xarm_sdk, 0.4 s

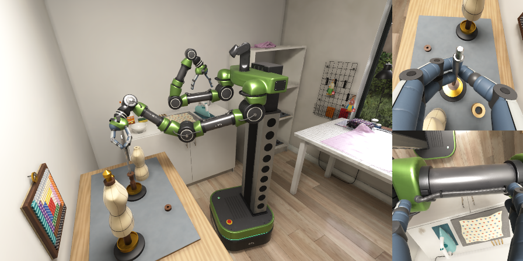R 252 -230 1283, 0 0 -100, 100 0 0, 126, tips 0 -75 146, 12 74 147, -12 74 147. L 770 279 1152, -12 70 -71, 99 17 0, 0, tips 0 9 144, 12 -8 146, -12 -9 146. Base. Camera 575 1137 1599, -17 -89 -43, -98 21 -5
right.set_servo_cartesian([252.1, -229.7, 1282.6, -179.9, 0.0, 90.0])
right.set_gripper_position(850)
right.move_thumb(0.0, -74.8, 145.6)
right.move_index(11.5, 73.6, 146.7)
right.move_middle(-11.5, 73.6, 146.7)
left.set_servo_cartesian([770.3, 278.7, 1152.2, -179.9, -45.0, 99.5])
left.set_gripper_position(0)
left.move_thumb(0.0, 8.5, 144.5)
left.move_index(11.5, -8.0, 145.9)
left.move_middle(-11.5, -9.2, 146.5)
base.move(0.0, 0.0, 0.0)

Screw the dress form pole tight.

right.set_servo_cartesian([251.8, -229.9, 1282.7, -179.9, 0.0, 90.0])
left.set_servo_cartesian([767.8, 278.5, 1152.2, -180.1, -45.0, 68.6])
left.move_thumb(0.0, -21.3, 124.4)
left.move_index(11.5, 15.1, 132.8)
left.move_middle(-11.5, 17.2, 132.0)
base.move(0.1, 0.2, 0.0)
